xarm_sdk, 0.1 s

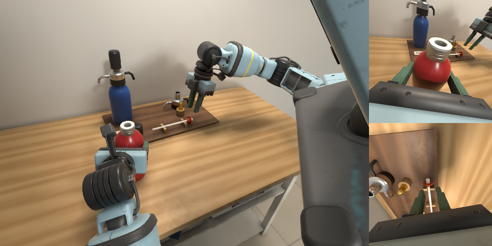R 503 -372 94, 13 15 -98, -86 51 -3, 28. L 580 -61 111, 41 -84 -36, -90 -44 0, 79. Base. Camera 297 292 504, 28 -77 -58, -92 -38 6
right.set_servo_cartesian([503.0, -372.0, 94.0, -178.0, 11.1, -120.1])
right.set_gripper_position(218)
left.set_servo_cartesian([580.1, -60.6, 111.2, -179.8, -68.9, -64.1])
left.set_gripper_position(607)
base.move(0.0, 0.0, 0.0)

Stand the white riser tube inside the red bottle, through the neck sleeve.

right.set_servo_cartesian([500.3, -385.0, 79.8, -179.7, 10.4, -126.6])
left.set_servo_cartesian([580.2, -60.8, 111.3, -180.2, -69.0, -63.9])
left.set_gripper_position(530)
base.move(-0.2, -0.1, 0.0)
